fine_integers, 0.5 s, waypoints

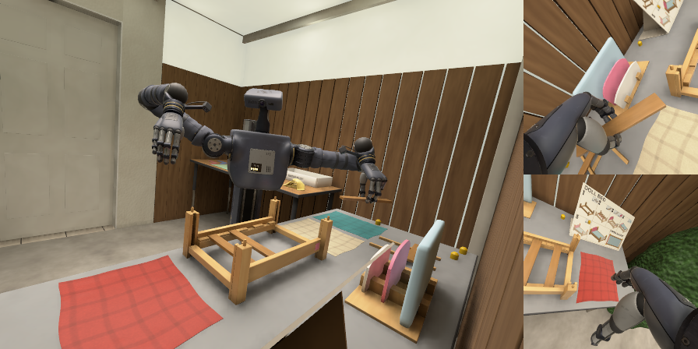R 443 -360 293, 0 0 -100, 100 0 0, 96, tips 15 -12 123, 21 106 124, 4 106 125, -13 107 122, -28 104 102. L 447 343 208, 0 0 -100, -100 4 0, 25, tips 15 -26 125, 24 -65 126, 7 -66 125, -10 -43 56, -22 -42 51. Base. Camera 1195 -282 390, -95 26 -16, 24 96 13
44281,-36028,29299,22216,22206,-4,9600,1494,-1204,12306,2111,10564,12424,395,10632,12533,-1255,10668,12163,-2815,10435,10223,44701,34334,20815,-21742,22637,-13,2503,1494,-2580,12460,2421,-6546,12559,651,-6621,12489,-1003,-4306,5581,-2200,-4176,5113,0,0,0

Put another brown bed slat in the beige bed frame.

44298,-36038,29282,22218,22211,2,9600,1492,-1200,12307,2112,10562,12425,393,10631,12533,-1256,10666,12164,-2816,10434,10224,46782,14389,21150,-14426,27906,-8,1051,1684,-4160,12054,2266,-5643,12339,613,-6026,12303,-1031,-4247,5589,-2147,-4137,5115,1,1,0
